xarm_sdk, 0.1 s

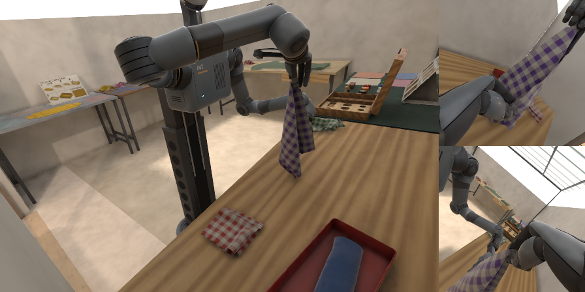R 484 2 1194, -4 31 -95, -13 94 32, 0, tips 13 41 123, 24 49 124, 6 51 126, -13 48 121. L 451 69 960, -41 -86 -30, -91 42 0, 0, tips 16 -43 124, 24 -53 125, 6 -49 125, -13 -48 121. Base. Camera 749 -716 1379, -58 66 -47, 78 61 -11
right.set_servo_cartesian([483.8, 2.0, 1194.5, 161.5, 0.3, -172.3])
right.set_gripper_position(0)
right.move_thumb(13.3, 41.3, 122.9)
right.move_index(23.6, 49.1, 124.4)
right.move_middle(5.6, 51.1, 126.1)
right.move_ring(-12.6, 48.0, 121.3)
left.set_servo_cartesian([450.5, 68.7, 959.6, 179.2, -72.6, -114.3])
left.set_gripper_position(0)
left.move_thumb(16.1, -43.3, 123.7)
left.move_index(24.0, -52.9, 124.8)
left.move_middle(5.6, -48.6, 124.8)
left.move_ring(-12.6, -47.8, 120.8)
base.move(0.0, 0.0, 0.0)

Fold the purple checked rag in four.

right.set_servo_cartesian([484.8, -6.4, 1192.7, 162.9, 0.4, -180.9])
right.set_gripper_position(3)
right.move_thumb(20.4, 66.7, 111.2)
right.move_index(22.9, 34.2, 117.7)
right.move_middle(5.6, 41.2, 120.5)
right.move_ring(-12.2, 48.0, 121.3)
left.set_servo_cartesian([452.8, 83.8, 969.3, 179.6, -67.5, -113.7])
left.move_thumb(20.4, -70.1, 110.9)
left.move_index(22.9, -37.1, 117.4)
left.move_middle(5.6, -39.7, 119.8)
left.move_ring(-12.9, -47.9, 120.8)
